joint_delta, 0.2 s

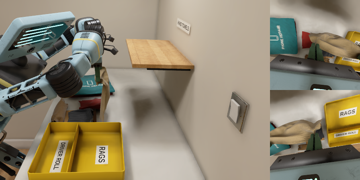R joints 148 9 -78 81 107 -107 -104, 493 -1 247, 6 1 -100, 1 -100 -1, 2. L joints 156 39 -88 101 109 -102 65, 497 180 246, 16 1 -99, 0 -100 -1, 2. Torso joints 278. Base. Camera 529 -1074 661, 12 91 -40, 99 -11 5

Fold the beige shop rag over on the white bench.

R490507485531491524515498 L484514495523488514505498 B500500500
